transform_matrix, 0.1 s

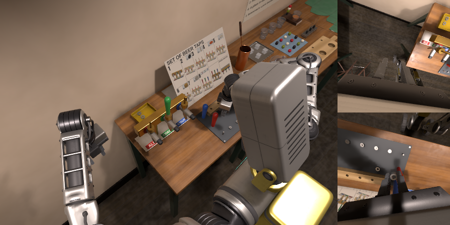R 347 -270 126, 1 0 -100, -37 93 0, 17. L 460 314 353, 0 0 -100, 0 -100 0, 34. Base. Camera 60 348 1052, 42 -38 -82, -70 -72 -3
right matrix: -0.930 -0.368 0.006 0.347 -0.368 0.930 0.001 -0.270 -0.006 -0.002 -1.000 0.126; gripper: 0.017
left matrix: 1.000 0.003 -0.002 0.460 0.003 -1.000 0.001 0.314 -0.002 -0.001 -1.000 0.353; gripper: 0.034
base: 0.000 0.000 0.000

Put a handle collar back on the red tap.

right matrix: -0.856 -0.517 0.007 0.353 -0.517 0.856 0.002 -0.237 -0.007 -0.002 -1.000 0.155; gripper: 0.000
left matrix: 1.000 0.003 -0.002 0.460 0.003 -1.000 0.000 0.315 -0.002 0.000 -1.000 0.353
